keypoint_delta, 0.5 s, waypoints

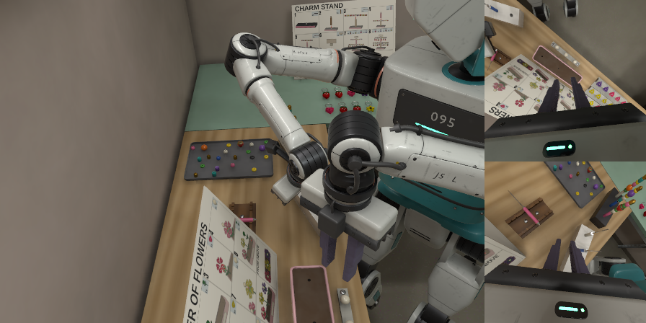R 60 739 706, -10 87 49, 77 -24 58, 23. L 109 565 373, 0 100 0, 70 0 -71, 30. Base. Camera 864, -6 66 75, 100 9 0

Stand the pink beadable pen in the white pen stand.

R400460538575525420547524444 L500500500 B500500500
